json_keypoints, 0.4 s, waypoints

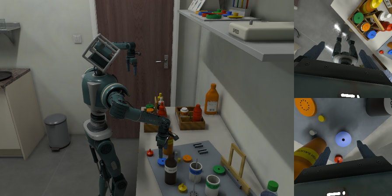R 212 -533 99, 0 0 -100, -79 -61 0, 85. L 334 114 416, 0 0 -100, 0 -100 0, 110. Base. Camera -451 -1493 982, 45 79 -41, 86 -50 -1
{"right": {"points": [211.4, -533.3, 218.7, 253.0, -501.3, 98.8, 170.5, -565.5, 98.6]}, "left": {"points": [333.5, 114.2, 535.7, 333.6, 49.2, 415.7, 333.6, 179.2, 415.6]}, "base": [0.0, 0.0, 0.000]}

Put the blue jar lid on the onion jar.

{"right": {"points": [211.3, -534.3, 151.6, 252.1, -502.1, 31.5, 169.5, -566.3, 31.7]}, "base": [0.0, 0.1, 0.000]}
